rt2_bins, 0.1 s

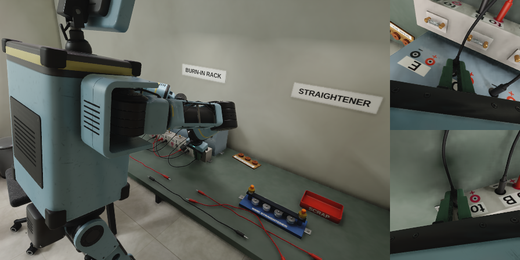R 535 -96 34, 31 11 -94, -1 99 11, 10. L 625 -1 131, 36 -29 -88, -1 95 -32, 10. Base. Camera -291 -691 641, 73 55 -40, 63 -78 7

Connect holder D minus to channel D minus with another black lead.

0 133 128 128 128 127 128 255 133 128 128 128 127 129 255 128 128 128
